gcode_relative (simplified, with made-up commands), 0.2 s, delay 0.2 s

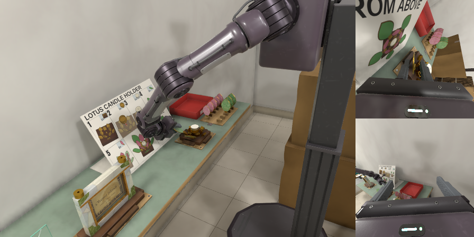R 311 -530 397, 81 57 -12, 56 -82 -13, 110. L 488 116 68, -6 -87 -49, -55 -38 75, 26. Base. Camera -143 983 713, 51 -71 -48, -84 -54 -9

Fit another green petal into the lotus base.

T1 G91 G1 X6.4 Y8.4 Z-12.1 A-1.9 B2.6 C0.2 S70.0
T2 G91 G1 X1.0 Y11.6 Z5.9 A0.0 B0.0 C0.0 S30.3
